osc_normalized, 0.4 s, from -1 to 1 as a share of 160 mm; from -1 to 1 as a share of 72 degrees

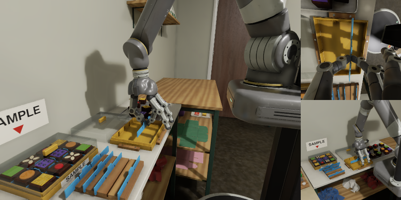R 461 70 68, -9 -3 -100, -100 -1 9, 0, tips 0 -12 175, 30 95 176, 0 8 178, -30 95 176. Camera 241 657 336, 31 -91 -28, -95 -32 0

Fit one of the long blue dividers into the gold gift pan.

[0.005, 0.000, -0.058, -0.022, 0.023, 0.000, 1.00, 0.000, 0.000, 0.000, 0.000, 0.000, 0.000, 0.000, 0.000, 0.000, 0.000, 0.000, 0.000]
